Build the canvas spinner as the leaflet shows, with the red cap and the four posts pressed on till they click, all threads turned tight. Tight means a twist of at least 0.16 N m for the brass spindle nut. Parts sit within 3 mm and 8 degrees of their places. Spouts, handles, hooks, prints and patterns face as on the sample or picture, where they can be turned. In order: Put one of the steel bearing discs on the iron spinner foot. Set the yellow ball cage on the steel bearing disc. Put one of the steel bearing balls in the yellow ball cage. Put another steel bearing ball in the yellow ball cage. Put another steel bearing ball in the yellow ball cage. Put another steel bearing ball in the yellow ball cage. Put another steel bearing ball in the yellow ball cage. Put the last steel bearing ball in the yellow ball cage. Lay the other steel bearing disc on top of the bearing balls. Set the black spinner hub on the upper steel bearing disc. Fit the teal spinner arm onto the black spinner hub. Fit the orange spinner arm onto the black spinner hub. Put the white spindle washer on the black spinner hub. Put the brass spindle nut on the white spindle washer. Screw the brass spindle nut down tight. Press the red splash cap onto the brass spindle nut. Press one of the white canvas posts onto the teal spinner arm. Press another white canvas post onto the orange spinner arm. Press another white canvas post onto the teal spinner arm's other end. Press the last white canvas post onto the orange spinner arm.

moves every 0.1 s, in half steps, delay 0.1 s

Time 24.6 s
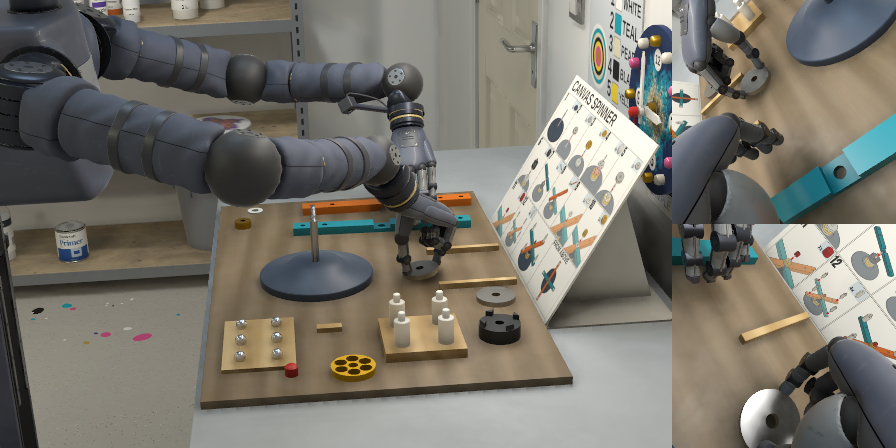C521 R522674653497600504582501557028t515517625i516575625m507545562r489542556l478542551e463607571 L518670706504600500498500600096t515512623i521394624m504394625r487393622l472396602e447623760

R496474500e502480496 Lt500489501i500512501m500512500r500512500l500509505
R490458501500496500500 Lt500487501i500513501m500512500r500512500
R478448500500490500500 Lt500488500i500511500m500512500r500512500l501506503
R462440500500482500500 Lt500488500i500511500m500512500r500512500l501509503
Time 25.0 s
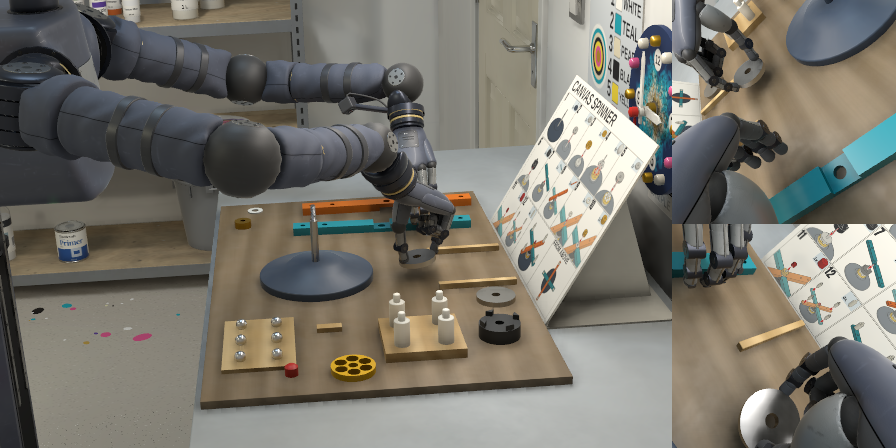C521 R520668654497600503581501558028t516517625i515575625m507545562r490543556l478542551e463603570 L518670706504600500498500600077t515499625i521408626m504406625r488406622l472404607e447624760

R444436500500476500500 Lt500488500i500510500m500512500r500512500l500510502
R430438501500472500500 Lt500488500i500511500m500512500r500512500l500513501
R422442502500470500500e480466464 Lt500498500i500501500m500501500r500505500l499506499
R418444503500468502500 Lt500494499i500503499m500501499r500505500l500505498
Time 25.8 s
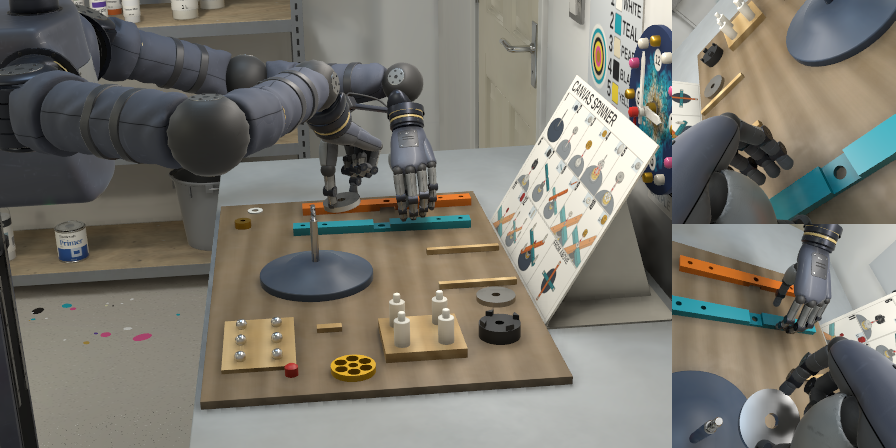C521 R490643654496600502551500586028t516517625i515575625m507545562r490543556l478542551e455591556 L518670706504600500498500600042t515482624i521425626m504424625r488425622l473422609e447624760

R446492502498486500500 Lt500499500i500501500
R468510501e495496492 Lt500495499i500504499m500502500
R486518501500498502500 Lt500502500i500499500
R496514500 Li500499500
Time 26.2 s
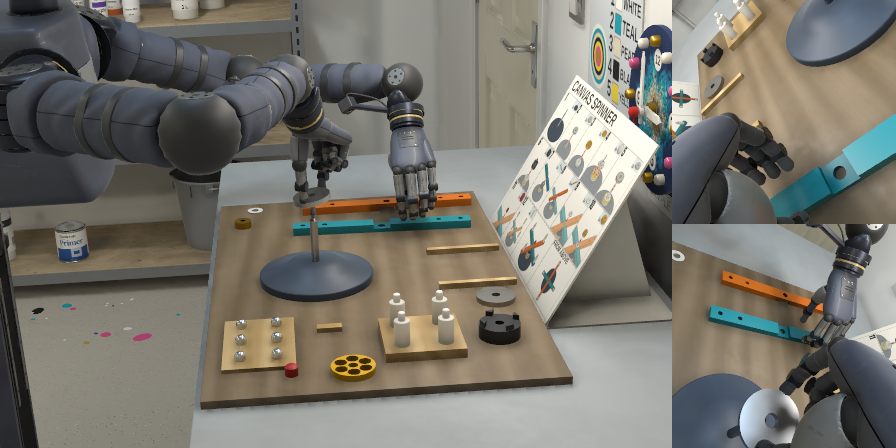C521 R480643654496600501543501590028t516517625i515575625m507545562r490543556l478542551e453590554 L518670706504600500498500600037t515478624i521427625m504425625r488425622l473423609e447624760

hold
hold
hold
R502498502499500506500
R506498503495500513500
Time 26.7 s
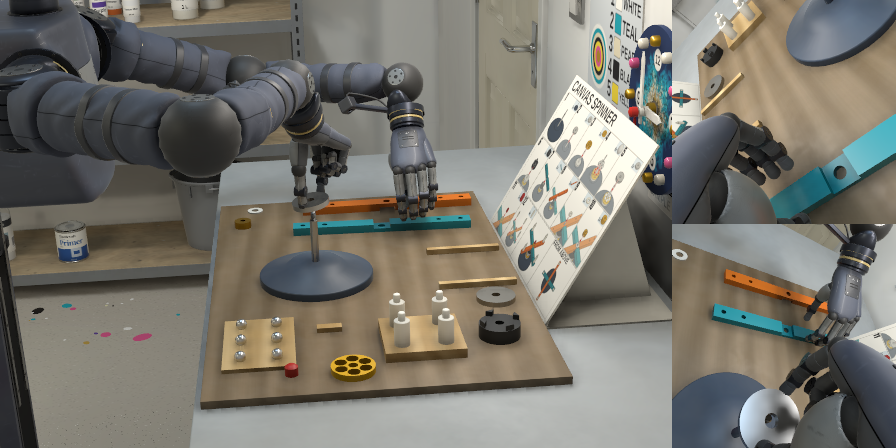C521 R480644654495600501543501590028t516517625i515575625m507545562r490543556l478542551e453591554 L518670706504600500498500600040t515481624i521426626m504426625r488425622l473423609e447624760

R509498505493500515500
R507498505493500515500
R505500506495500515500
R504502504495500513500
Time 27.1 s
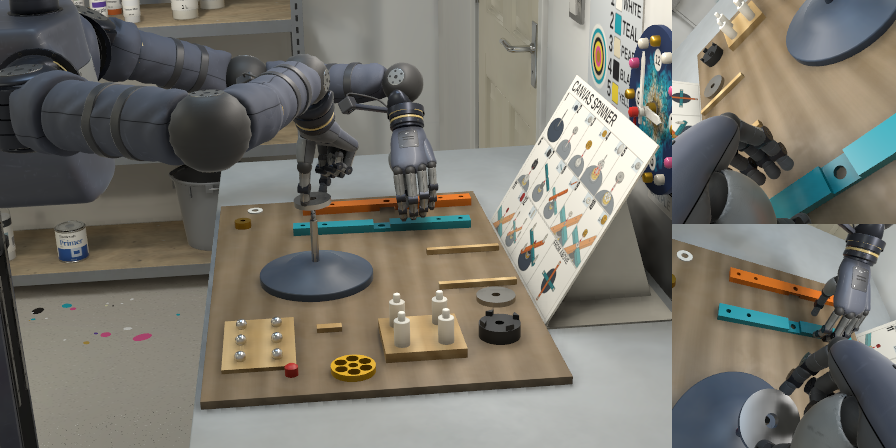C521 R481644655485599497543509590028t516517625i515575625m507545562r490543556l478542551e456590557 L518670706504600500498500600040t515481624i521426626m504426625r488425622l473423609e447624760

R502514502497500508500
R502528500t500518496
R500532500
R500530500
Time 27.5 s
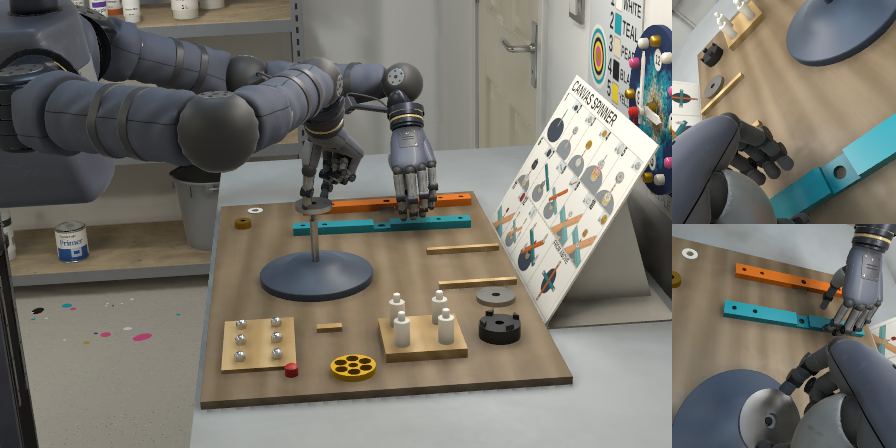C521 R482647655478598495542514590028t516517625i515575625m507545562r490543556l478542551e458592560 L518670706504600500498500600040t515481624i521426626m504426625r488425622l473423609e447624760

R500530500e500506500
R498536500
R500544500503502506500
R504550498505502512500
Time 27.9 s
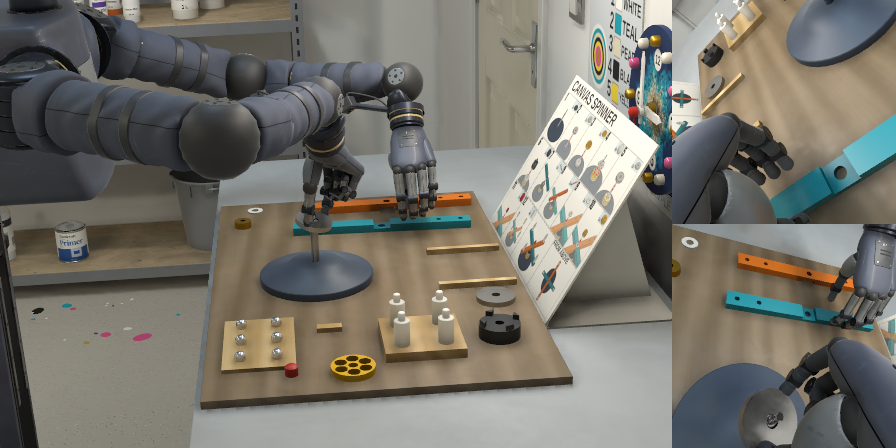C521 R481654655479598495542513590028t515517624i515575625m507545562r490543556l478542551e458594560 L518670706504600500498500600040t515481624i521426626m504426625r488425622l473423609e447623760

R504548498505502510500
R502542498
R498536498t501510498i502484497
R494528497t501505499i501489498
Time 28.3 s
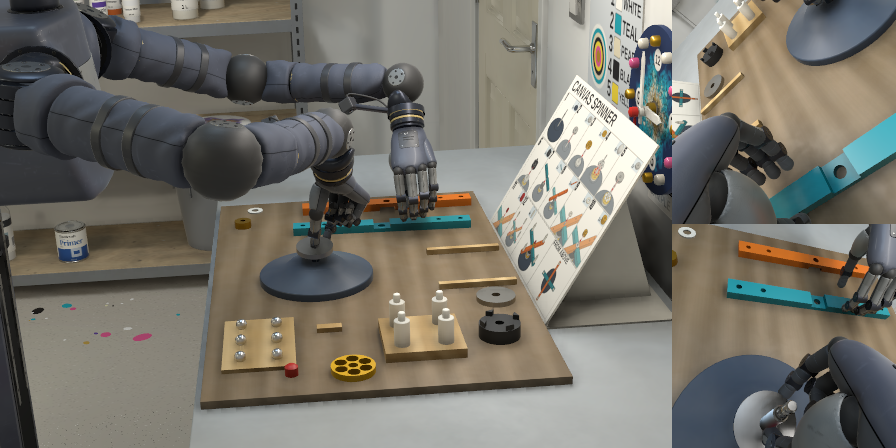C521 R482664655473596499542513590014t515529622i515571625m507545562r490543556l478542551e458601560 L518670706504600500498500600040t515481624i521426626m504426625r488425622l473423609e447623760

R492516497t501501500i500497500
R492508497t501497500i500502500
Rt502495501i501503500
Rt502494501i501503500
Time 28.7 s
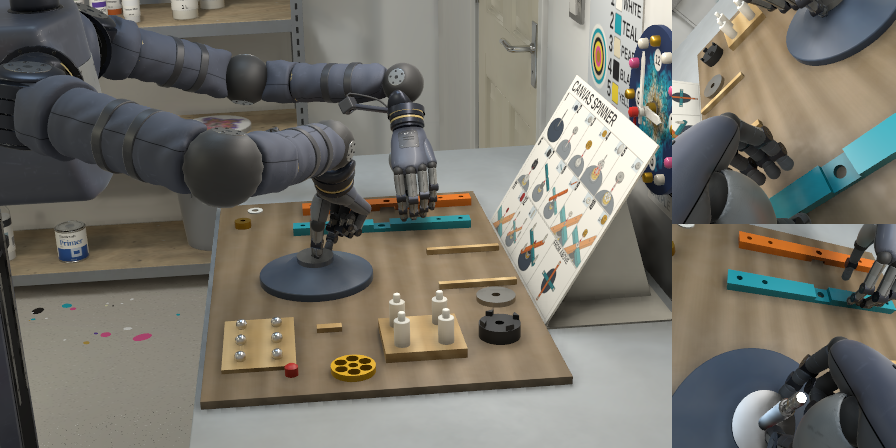C521 R482668655473596499542513590013t513530622i515572625m507545562r490543556l478542551e458603561 L518670706504600500498500600040t515481624i521426626m504426625r488425622l473423609e447623760

Rt501494501i500503500
Rt500482501i500512500m500499505r500498503l501499504
Rt500478501i500515500m500499506r500499503l500499503
Rt500483501i500516500m500500506r500498506l501498506
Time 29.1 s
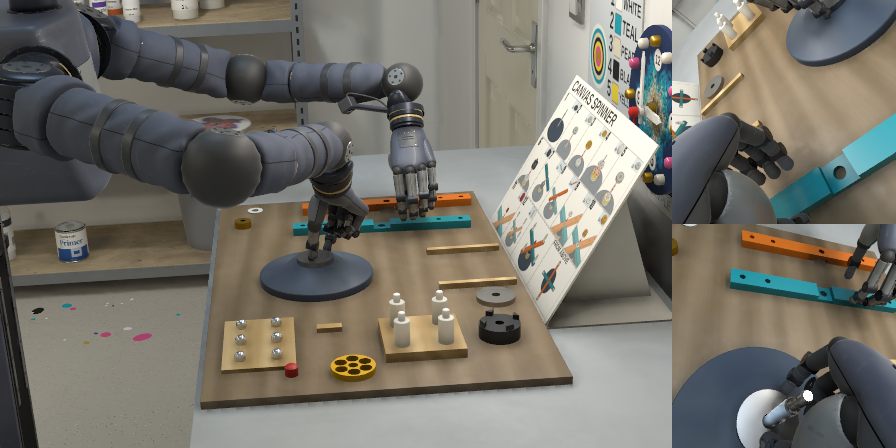C521 R482668655473596498542513590026t515520623i515578625m507544564r490543557l478541552e458603561 L518670706504600500498500600040t515481624i521426626m504426625r488425622l473423609e447623760

Rt500494501i500505500m500500506r500499503l500500503
Rt500501500i500498500m500500506l500500503
Rt500502500i500495500r500500502l500500502
hold
